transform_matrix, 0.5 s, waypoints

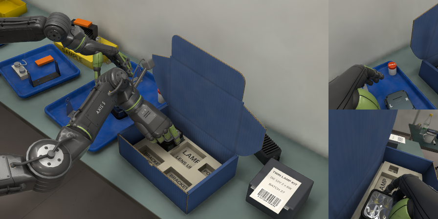R 702 -181 50, 40 7 -91, 15 -99 -1, 40, tips 15 10 125, 15 84 125, 6 45 63, -10 43 56, -22 42 50. L 668 51 104, 1 -49 -87, -100 -2 0, 95, tips 15 9 124, 21 -101 126, 4 -102 125, -13 -103 121, -28 -101 104. Base. Camera 223 -862 913, 42 61 -68, 83 -56 1
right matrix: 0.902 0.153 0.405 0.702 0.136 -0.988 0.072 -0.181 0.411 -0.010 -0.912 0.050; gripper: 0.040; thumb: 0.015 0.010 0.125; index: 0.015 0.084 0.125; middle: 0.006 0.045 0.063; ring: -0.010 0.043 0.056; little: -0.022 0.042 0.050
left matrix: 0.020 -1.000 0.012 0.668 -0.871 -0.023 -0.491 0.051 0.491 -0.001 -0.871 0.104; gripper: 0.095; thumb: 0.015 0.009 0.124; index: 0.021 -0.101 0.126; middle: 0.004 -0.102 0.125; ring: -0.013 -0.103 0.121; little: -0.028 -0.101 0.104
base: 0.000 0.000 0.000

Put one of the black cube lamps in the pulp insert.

right matrix: 0.901 0.154 0.405 0.701 0.136 -0.988 0.073 -0.181 0.411 -0.011 -0.912 0.050; gripper: 0.026; thumb: 0.015 0.013 0.125; index: 0.015 0.081 0.125
left matrix: 0.020 -1.000 0.012 0.667 -0.871 -0.023 -0.491 0.042 0.491 -0.001 -0.871 0.090; gripper: 0.082; thumb: 0.015 0.003 0.124; index: 0.021 -0.094 0.126; middle: 0.004 -0.097 0.125; ring: -0.013 -0.097 0.121; little: -0.028 -0.097 0.106
